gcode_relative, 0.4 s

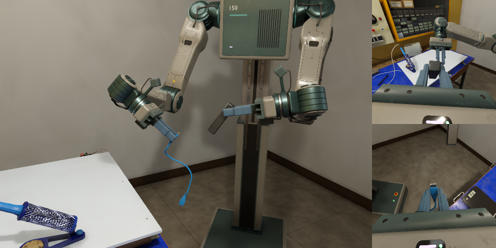R 640 -177 227, -1 76 -65, 97 16 17, 15. L 656 -7 320, 8 -98 -19, -99 -5 -14, 22. Camera 1426 122 524, -91 -30 -29, -31 95 -1

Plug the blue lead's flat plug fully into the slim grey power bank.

T1 G91 G1 X21.8 Y69.4 Z9.5 A4.9 B1.4 C-2.6 S0.2
T2 G91 G1 X0.1 Y0.5 Z0.0 A0.0 B0.0 C0.0 S0.1
